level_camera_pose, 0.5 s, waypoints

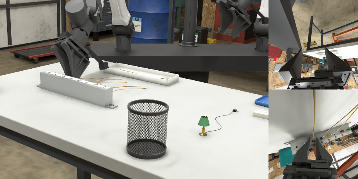R -165 362 1239, -24 61 -75, 73 -40 -55, 20. L 359 280 1645, -61 78 -11, 33 12 -93, 75. Camera 389, 1 30 96, 100 -3 0
R459591560476561425573460445020 L590570661439578489533512407075

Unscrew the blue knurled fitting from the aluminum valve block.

R458589559496540409550422463020
